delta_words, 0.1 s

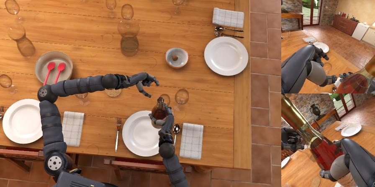R 79 1702 564, -60 38 71, 76 0 65, 63, tips 14 12 124, 20 94 127, 3 84 126, -14 89 122, -28 92 108. L 60 1630 647, 67 63 -39, -57 9 -82, 33, tips 15 -14 125, 15 -80 125, 6 -44 74, -10 -40 66, -22 -39 60. Camera 2056, 0 93 36, 100 0 0

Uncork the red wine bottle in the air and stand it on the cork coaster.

R left 1 up 3 near 1 tipaway 0 close 15t507556479i500482502m501481496r500491500l499501500 L left 7 up 44 near 27 tipnear 5 ccw 1 tipright 3 close 1t500500500i501501500m500500500r500500500l500499500
